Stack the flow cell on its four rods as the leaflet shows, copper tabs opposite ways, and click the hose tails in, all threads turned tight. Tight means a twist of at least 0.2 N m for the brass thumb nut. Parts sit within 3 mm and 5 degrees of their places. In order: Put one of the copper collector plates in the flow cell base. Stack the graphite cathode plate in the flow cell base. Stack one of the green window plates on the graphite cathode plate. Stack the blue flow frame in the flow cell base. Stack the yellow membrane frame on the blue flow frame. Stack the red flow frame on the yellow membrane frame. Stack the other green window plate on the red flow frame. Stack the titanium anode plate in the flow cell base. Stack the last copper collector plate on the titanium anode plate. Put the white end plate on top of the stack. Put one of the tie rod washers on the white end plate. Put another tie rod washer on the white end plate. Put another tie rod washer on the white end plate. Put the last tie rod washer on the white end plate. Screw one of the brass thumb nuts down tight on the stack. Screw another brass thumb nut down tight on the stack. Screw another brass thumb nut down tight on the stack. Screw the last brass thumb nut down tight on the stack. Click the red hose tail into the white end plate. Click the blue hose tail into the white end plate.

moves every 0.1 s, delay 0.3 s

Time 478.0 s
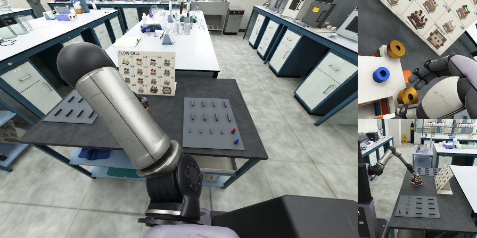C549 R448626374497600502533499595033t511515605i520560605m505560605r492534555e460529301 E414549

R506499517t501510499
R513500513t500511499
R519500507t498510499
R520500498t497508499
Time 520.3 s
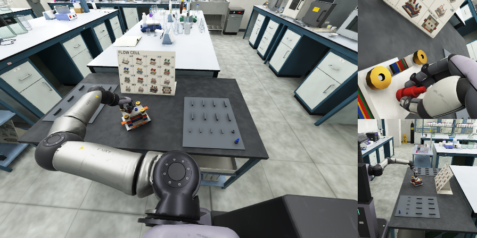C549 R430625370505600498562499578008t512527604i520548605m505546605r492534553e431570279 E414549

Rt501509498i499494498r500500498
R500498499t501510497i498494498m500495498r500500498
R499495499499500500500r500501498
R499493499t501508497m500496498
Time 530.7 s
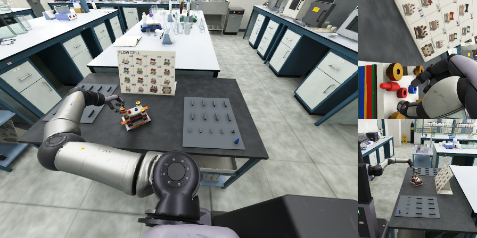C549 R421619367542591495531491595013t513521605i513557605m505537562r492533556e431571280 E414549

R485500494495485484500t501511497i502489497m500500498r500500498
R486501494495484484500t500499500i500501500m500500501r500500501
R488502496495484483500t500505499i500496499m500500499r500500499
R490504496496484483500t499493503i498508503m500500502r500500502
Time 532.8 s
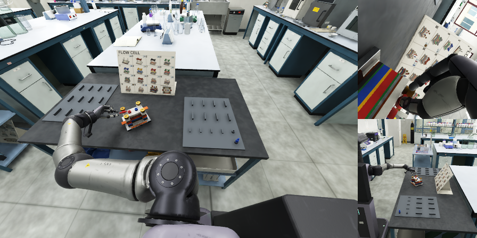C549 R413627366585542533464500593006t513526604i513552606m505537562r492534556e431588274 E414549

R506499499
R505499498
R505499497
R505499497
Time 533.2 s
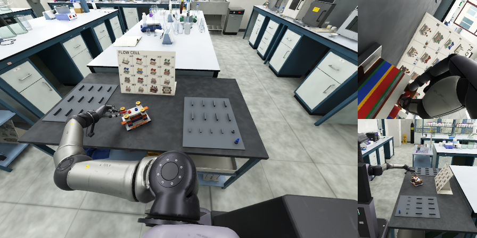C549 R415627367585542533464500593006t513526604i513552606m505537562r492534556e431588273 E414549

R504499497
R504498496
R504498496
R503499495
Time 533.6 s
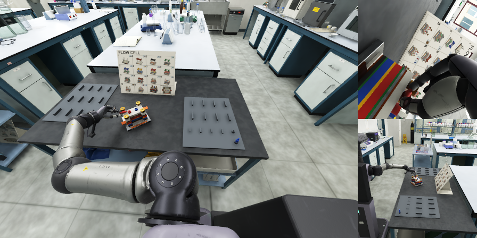C549 R416627366584542533463500593006t513526604i513552606m505537562r492534556e431588271 E414549

R503499495
R503499495
R503499496
R503499496
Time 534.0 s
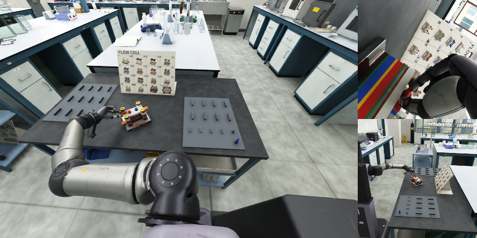C549 R417627365584542533463500593006t513526604i513552606m505537562r492534556e431588270 E414549

R502499496
hold
R501498497
R501498497
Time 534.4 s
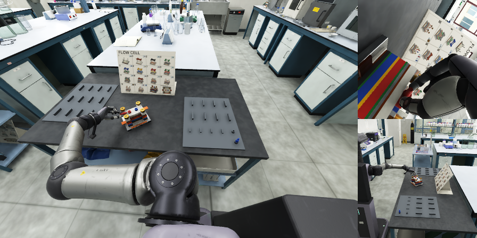C549 R418627364584542533464500593006t513526604i513552606m505537562r492534556e431588268 E414549

hold
hold
R501499499
hold
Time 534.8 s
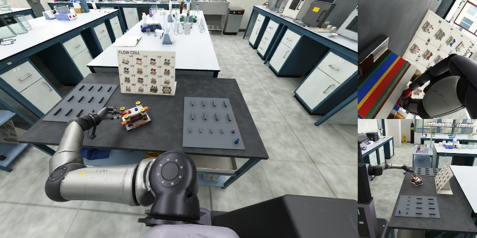C549 R418627363584542533463500593006t513526604i513552606m505537562r492534556e431588267 E414549

hold
hold
hold
hold
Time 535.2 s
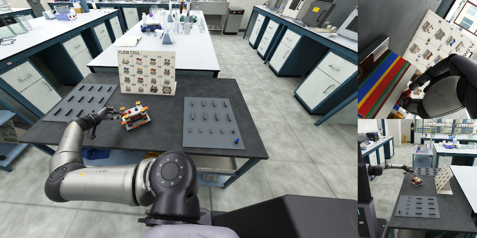C549 R418627363584542533463500593006t513526604i513552606m505537562r492534556e430588267 E414549

R501499500
R501499501
hold
R500499501
R500499501
hold
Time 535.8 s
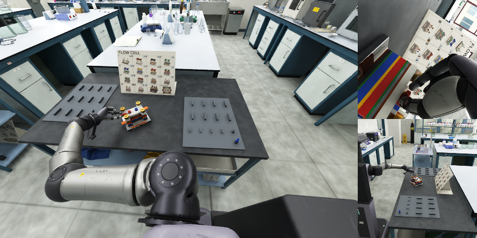C549 R418627364584542533464500593006t513526604i513552606m505537562r492534556e431588267 E414549

hold
hold
hold
R501498499t500497500i500503500
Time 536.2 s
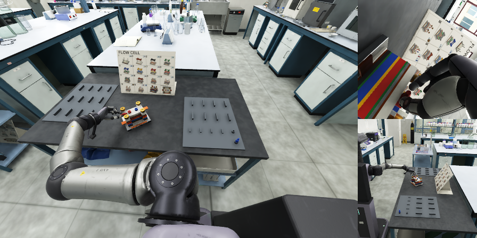C549 R418627364585542533464500593006t513526604i513552606m505537562r492534556e431588268 E414549

R502498499
R503498499t500498500
R503498499
R504498500
R504498500
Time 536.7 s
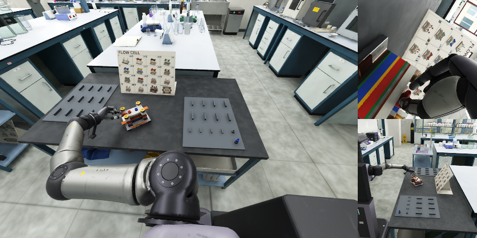C549 R418627364584542533464500593009t513524604i513554606m505537562r492534556e431588268 E414549

R505499501
R505499501
R506499501
R505499501
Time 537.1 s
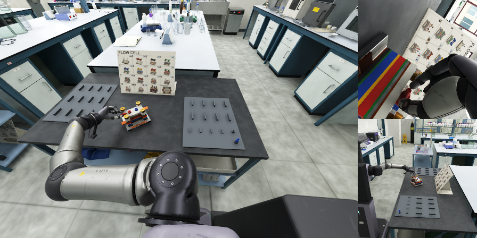C549 R419627364585542533464500593010t512524604i513555606m505537562r492534556e430588267 E414549

R505499500
R503500500
hold
hold
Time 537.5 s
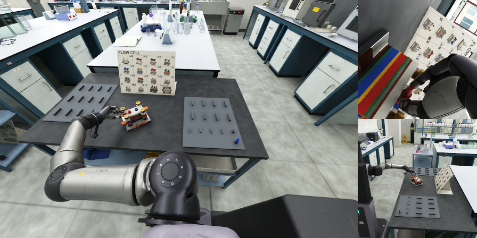C549 R421627365584542533463500593010t513524604i513555606m505537562r492534556e430587267 E414549

R502499499
hold
hold
hold
hold
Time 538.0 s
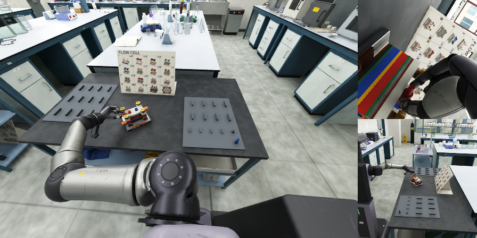C549 R421627365584542533463500593010t513524604i513555606m505537562r492534556e430588267 E414549

Rt500505500i500495500
hold
Ri500494500
Rt500504500i501494500
Rt501503499i501495498
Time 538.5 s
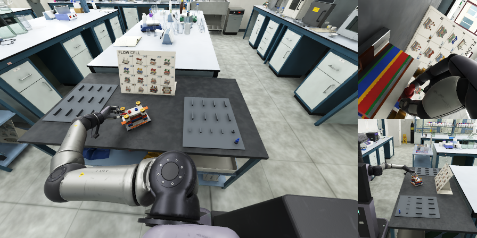C549 R422627365584542533463500593007t513525604i513553606m505537562r492534556e430588267 E414549

Rt501507498i502492497m500500498r500500498
Rt501508497i501492496m500500497
Rt501510497i501491497r500500497
Rm500500497
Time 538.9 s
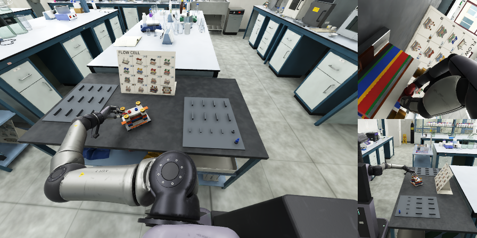C549 R422627365584542533464500593004t513527605i513550606m505537562r492534556e430588267 E414549

Rm500500497r500500498
Rr500500498
Rt501510497i502490497m500500497r500500498
Rr500500498
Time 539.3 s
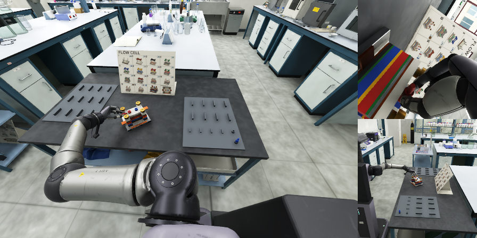C549 R422627365584542533464500593003t513528604i513549605m505537559r492534553e430587267 E414549

Rt501511497m500500497r500500498
Rr500500498
Ri501489496m500500498r500501498e502508498
Rt502511497m500501498r500501498e503514498
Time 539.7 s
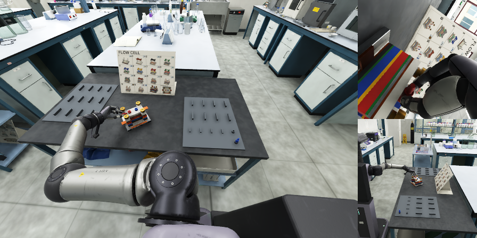C549 R422627365584542533464500593003t512528604i514549606m505537556r492534550e430588267 E414549

Re505520497
Rr500501499e505519498
Rt502512496
R500497499
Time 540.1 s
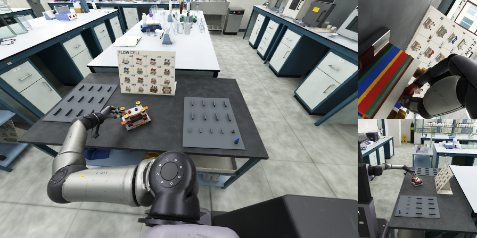C549 R422627365584542533464500593003t512528604i513549606m505537553r492535548e431589266 E414549

R500496499
R500494499
R501492499
R501491499500499501500
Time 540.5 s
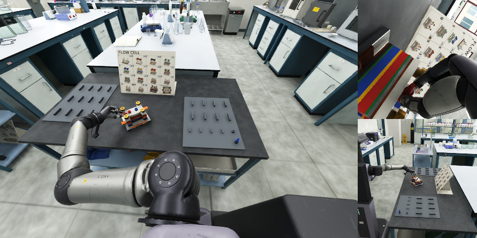C549 R422626365584542533463500593003t513528604i513549606m505538553r492536547e432594266 E414549

R502490500498499506500
R503490500496500511500
R505490502494500516500
R506490502493500518500e495474498
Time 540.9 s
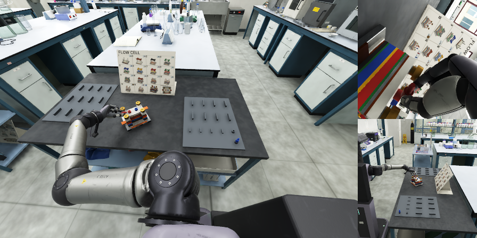C549 R422624365584543533463500593003t513528604i513549606m505538553r492536547e432593265 E414549

R506490502492500519500
R506490502492500520500
R506490502491500521500
R507491503491500522500
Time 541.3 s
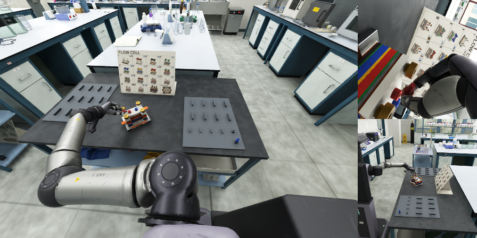C549 R423622366575559530463500593003t513528604i513549606m505538553r492536547e430586264 E414549

R507491503491500522500
R508492503491500523500
R508492503491500523500e508452517
R508493503490500523500
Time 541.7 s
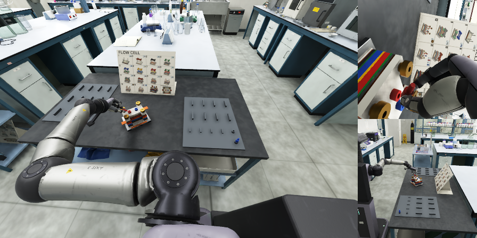C549 R424620367558578523463501593003t513528604i513549606m505538553r492536547e429574265 E414549

R508494503490500523500
R509495503490500523500
R509496503490500523500
R508497503491500523500
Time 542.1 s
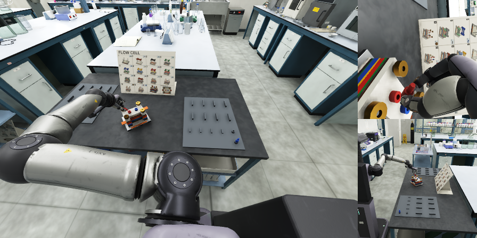C549 R426618368536592513462501593003t513528604i513549606m505538553r492536547e431557270 E414549

R508498503491500523500
R507498503491500523500e549461545
R508499503491500522500e551470544
R507500503491500521500e550479542
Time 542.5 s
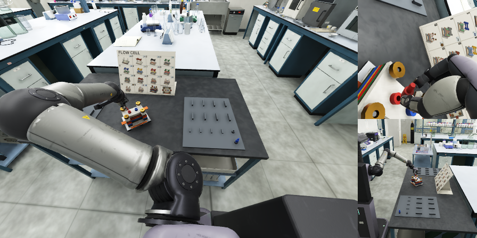C549 R427618369510599503462501592003t513528604i513549606m505538553r492536547e441539281 E414549

R507501502491500520500e547486538
R506501502492500519500e537494532
R505502502492500519500e529500526
R505502502493500517500
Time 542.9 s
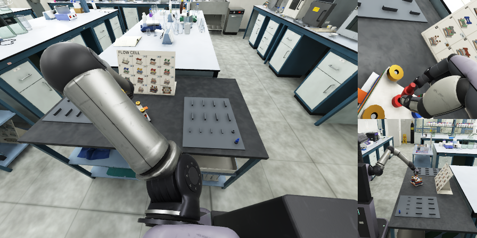C549 R429618370485598492462502592003t513528604i513549606m505538553r492536547e457527296 E414549

R504501501495500512500
hold
hold
hold
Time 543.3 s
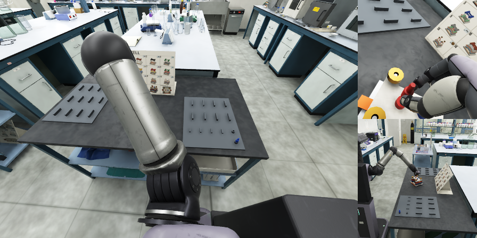C549 R430618371465592483461502592003t513528604i513549606m505538553r492536547e468526305 E414549

hold
hold
Re491502497
Re475507490
Re461514483
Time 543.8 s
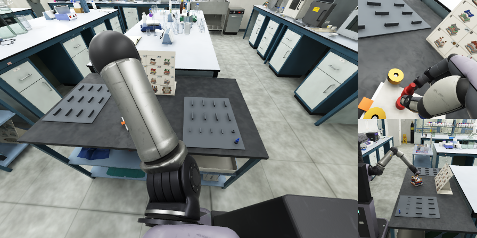C549 R430618371461590482461502592003t513528604i513549606m505538553r492536547e471526307 E414549

Re454521480
Re453527479
R500499499e455532480
Re458536481
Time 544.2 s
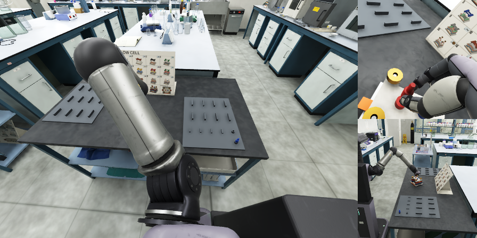C549 R430618371462591482461502592003t513528604i513549606m505538553r492536547e464528304 E414549

Re461540481
Re465544483
Re470547486
Re474550487
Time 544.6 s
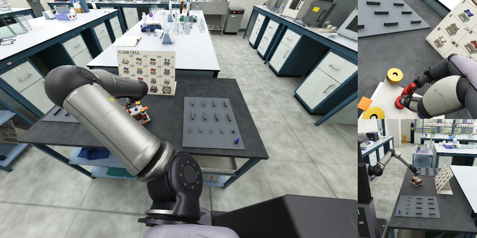C549 R430618371462591482461502592003t513528604i513549606m505538553r492536547e449538297 E414549

Re479553490
Re484552492
hold
Re496520498
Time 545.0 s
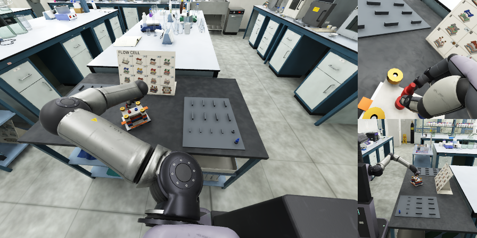C549 R430618371462591482461502592003t513528604i513549606m505538553r492536547e438553292 E414549

hold
hold
hold
R501501500502500500500
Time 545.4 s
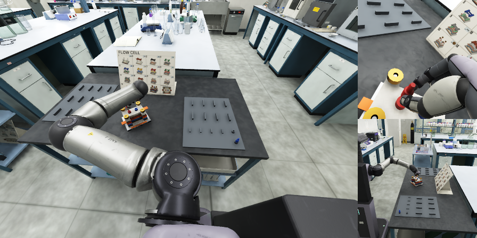C549 R430618371462591482461502592003t513528604i513549606m505538553r492536547e434566289 E414549

R501503500503500501500
R501504499503500501500
R501504498503500501500
R501503498
R500503499
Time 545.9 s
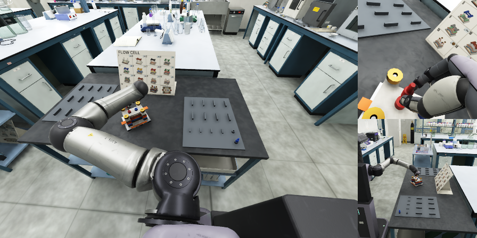C549 R430619371461591483461501592003t513528604i513549606m505538553r492536547e434567289 E414549

hold
hold
hold
Rt500511496i502488496
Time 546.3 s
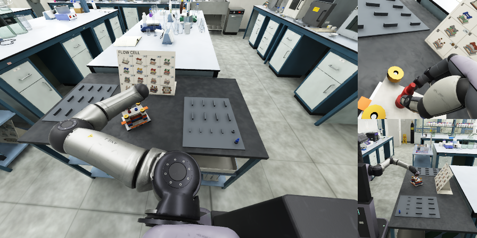C549 R430620371461591485461498592003t513528604i513549606m505538553r492536547e434568289 E414549

hold
hold
R501500499
hold
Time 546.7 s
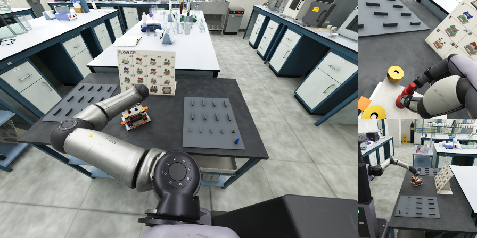C549 R430620371461591485461498592003t513528604i513549606m505538553r492536547e434568289 E414549

R501501498
R501502498
R501503498
R500503499
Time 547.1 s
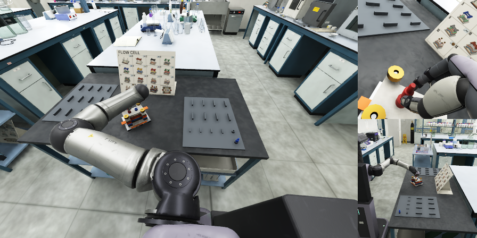C549 R430621371461591485461498592003t512528604i513549606m505538553r492536547e434568289 E414549

R501503499
R500503499
hold
hold
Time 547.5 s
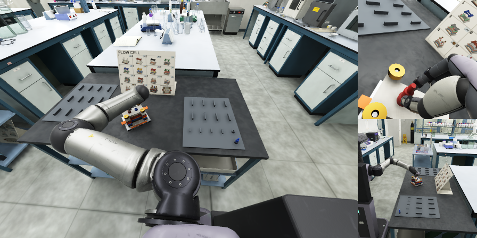C549 R430622371461591485461498592003t512528604i513549606m505538553r492536547e434568289 E414549

hold
hold
hold
Rt501506498i501494498
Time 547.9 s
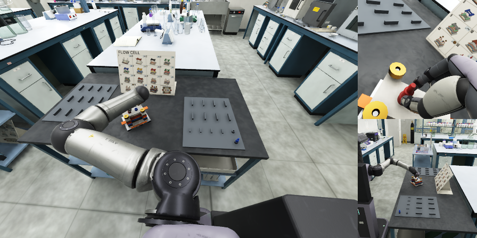C549 R430623371461591485461498592003t512528604i513549606m505538553r492536547e434569289 E414549

Rt500501500i500499500
Rt500499500i500502500
Rt500497500i500503500
Rt500496500i500504500
Rt500492500i499509499m500500502r500499502
Rt500495500i499507499m500499505r500499504
R501499499m500499504r500498505
Ri500501500m500499506r500499505
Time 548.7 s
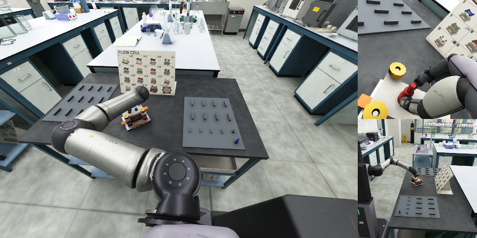C549 R430623371461591485461498592007t512525604i513552606m505538553r492536547e434569289 E414549

Rr500499504
R500497499501501499500m500500504r500500503
R500492499501501497500
R499488498503500493500m500500502r500500501
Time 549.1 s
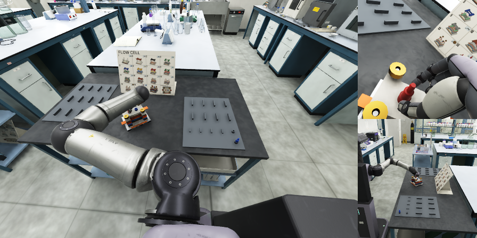C549 R430623371461591485461498592015t512521604i512559605m505537557r492534552e434569289 E414549

R498487498505500487500e495506486
R496489497507500482500
R496490497508500480500
R495491497508500479500
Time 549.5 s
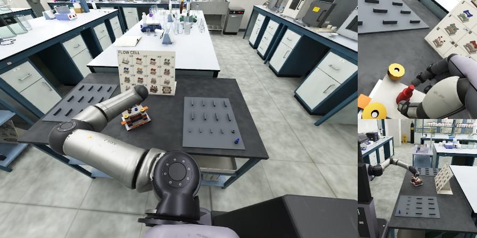C549 R430621371463592487462498592015t512520604i513559605m505537561r492534555e433568287 E414549

R496491497508500479500
R496492498507500482500
hold
hold
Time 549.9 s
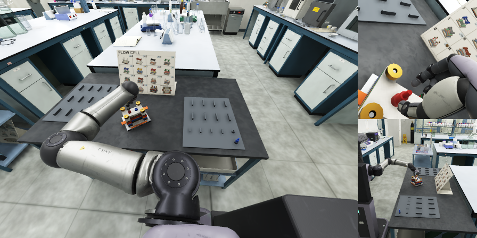C549 R430618370484599495461499592015t512520604i513559605m505536562r492534555e431571280 E414549

hold
hold
hold
Rt501499501i500501501m500500501
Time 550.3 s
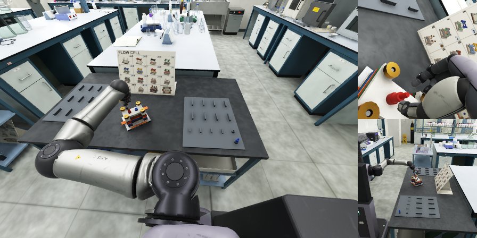C549 R429617370500600500461499592015t512520604i513559605m505536562r492534555e430573276 E414549

Rt500492502i501509502m499501510
Rt500482502i502519502m498511529
Rt500474499i505524499m498535540
Rt501476497i504520497m500551533
Ri505512497m501540516
Rm502525503
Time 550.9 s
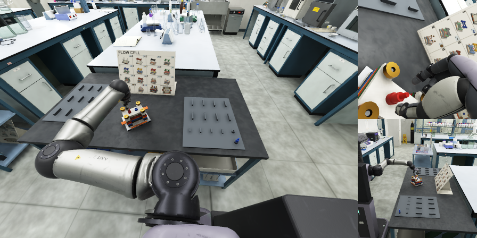C549 R429617370500600501461499592027t512513606i513568607m505537573r492534555e430573276 E414549

Rm501510499
Rt500499500
Rt500507501i501497500m500497499
Rt500517501i501489500m500488500
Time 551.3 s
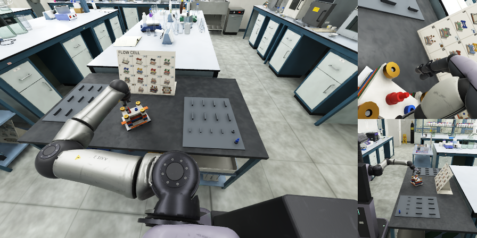C549 R429617370500600501461499592081t513490603i519586605m505584606r492534555e430573276 E414549

Rt500516501i501489500m500488500
Rt500512500m500487500
Rt500512500i500492499m500488500
Rt500514500i500489500m500488500
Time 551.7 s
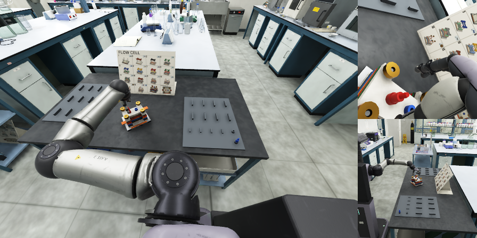C549 R429617370500600501461499592075t513496604i520583606m505585605r492534555e430573276 E414549

Rt500513500i500488500m500488500
Rt500504500i500488500m500489500
Rt500503500i500495500m500495500
Rt500502500i500495500m500495500
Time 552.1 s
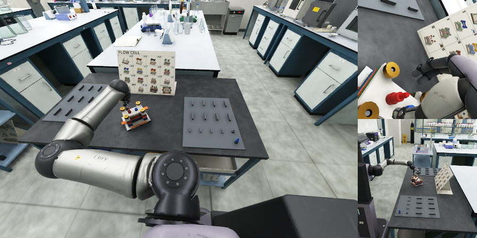C549 R429617370500600501461499592045t513512605i520570605m505569605r492534555e430573276 E414549

Ri500499500m500499500
Rt500507498i499496499m500496499r500500498
R501500499t500501500i500499500m501500500r500500501
R501505499t500504499i500497499m500498499r499500500
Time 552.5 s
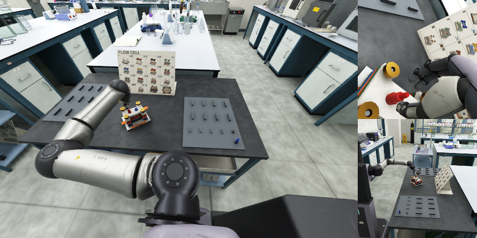C549 R429617370500600501461499592028t513519605i520560605m505559605r492534555e430573276 E414549

R501509499t500498500i500501500m500501500r500500501
R501511499t500503500i500499500m500498500
R501511499t500499501i500502501m500501501e500508500
R501511499t500504500i500499500m500499500
